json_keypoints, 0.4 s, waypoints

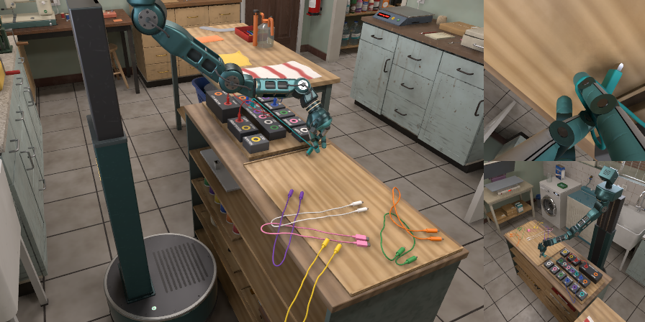R 643 -253 938, 21 -12 -97, -24 95 -17, 34, tips 0 35 135, 18 10 162, -17 10 162. Base. Camera -181 -1329 1717, 34 77 -54, 92 -40 1
{"arm": {"points": [618.3, -238.4, 1054.2, 650.0, -278.3, 942.3, 636.9, -227.2, 933.2], "thumb": [0.0, 35.4, 134.7], "index": [17.9, 10.4, 162.4], "middle": [-16.5, 9.5, 161.8]}, "base": [0.0, 0.0, 0.000]}

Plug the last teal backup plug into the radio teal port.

{"arm": {"points": [617.4, -240.5, 1062.3, 648.5, -277.1, 949.9, 637.0, -232.8, 941.9], "thumb": [0.0, 36.7, 133.2], "index": [9.0, 5.3, 159.7], "middle": [-15.5, 8.4, 161.5]}}
